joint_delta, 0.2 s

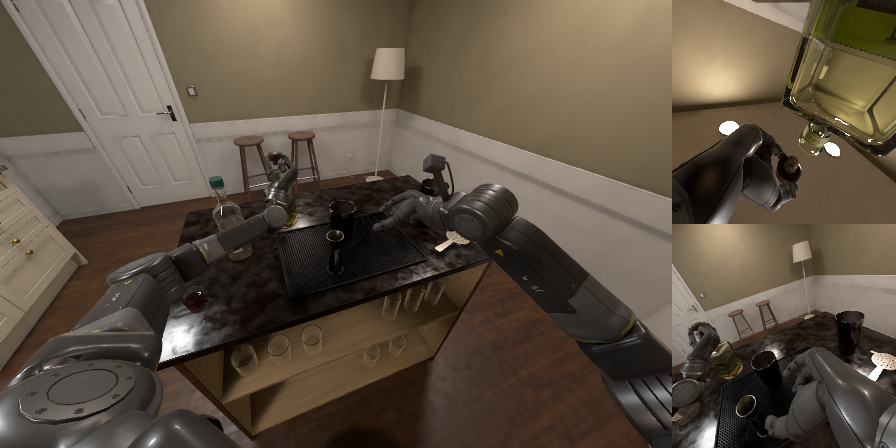R joints 70 15 -57 96 -128 61 -97, 511 128 232, -8 76 -64, 99 11 0, 40, tips 15 9 124, 15 85 125, 6 44 74, -10 40 66, -21 39 59. L joints 48 55 -51 77 108 46 -165, 632 523 272, 36 70 62, -89 46 -1, 18, tips 14 -23 124, 15 -68 125, 7 -45 63, -10 -43 56, -22 -42 51. Torso joints 382. Camera 72 40 539, 72 34 -60, 43 -90 0

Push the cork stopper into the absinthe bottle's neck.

R500500500500500500500499t500500500i500500500m500500499r500500500l500500500 L505493492462466489540484t502472491i505528490m500500500r500500499l501501500
